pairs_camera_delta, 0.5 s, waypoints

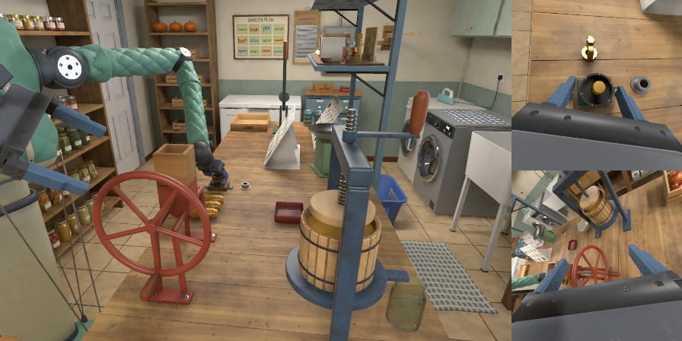R -250 -22 478, 73 40 56, 12 73 -67, 110. L -172 21 1458, 25 46 85, 93 15 -35, 74. Base. Camera 650, -1 -92 -39

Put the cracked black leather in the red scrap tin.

R: position x=-1 y=+0 z=-1 rotation rx=+0.0 ry=+0.1 rz=-0.1 | L: position x=-1 y=+0 z=-1 rotation rx=-0.4 ry=+0.1 rz=-0.2 grip=-41 | base forward=+0 left=+0 turn_left=+0.0
